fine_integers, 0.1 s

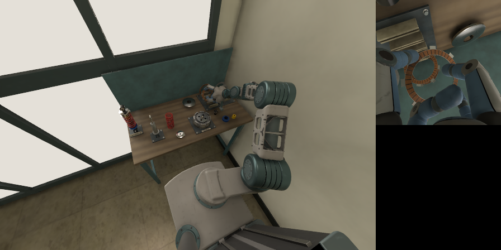R 614 -298 127, 77 16 -61, 49 46 74, 94, tips 0 -58 157, 22 0 158, 0 55 159, 24 0 98. Base. Camera 8 134 750, 54 -23 -81, -39 -92 0
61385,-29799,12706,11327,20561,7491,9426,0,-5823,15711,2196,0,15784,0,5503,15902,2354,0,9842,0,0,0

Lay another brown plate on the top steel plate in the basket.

58728,-27393,13317,16137,18305,8955,7956,0,-4498,15562,2184,0,15782,0,3642,15609,2344,0,9900,0,0,3
